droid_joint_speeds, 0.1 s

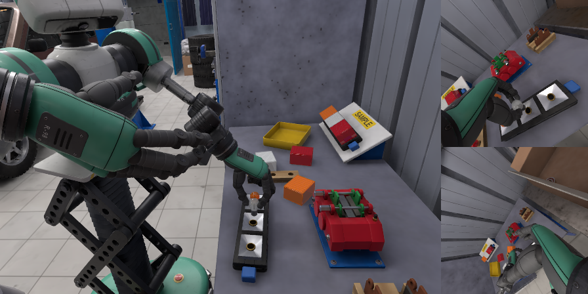R joints 23 62 21 106 105 -82 88, 459 -315 408, 15 98 -14, 78 -20 -60, 96, tips 15 -12 123, 21 106 124, 4 106 125, -13 107 122, -28 104 102. L joints 56 5 -65 92 13 -100 72, 498 -70 94, 1 1 -100, -98 -18 -1, 17, tips 15 -31 124, 24 -63 125, 7 -64 125, -10 -43 56, -22 -42 51. Torso joints 304. Base. Camera 634 -587 513, -33 83 -45, 94 34 -8

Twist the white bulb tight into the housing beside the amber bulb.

[-0.02, -0.01, 0.03, -0.02, 0.01, -0.01, -0.02, 0.00, 0.000, 0.000, 0.000, 0.000, 0.000, 0.000, 0.000, 0.000, 0.000, 0.000, 0.000, 0.000, 0.000, 0.000, 0.000, -0.01, -0.03, -0.03, -0.04, -0.02, 0.02, 0.02, 0.98, -0.008, 0.041, 0.019, 0.001, -0.020, 0.005, -0.003, -0.020, 0.007, 0.000, 0.000, 0.000, 0.000, 0.000, 0.000, 0.000, 0.000, 0.000, 0.00]
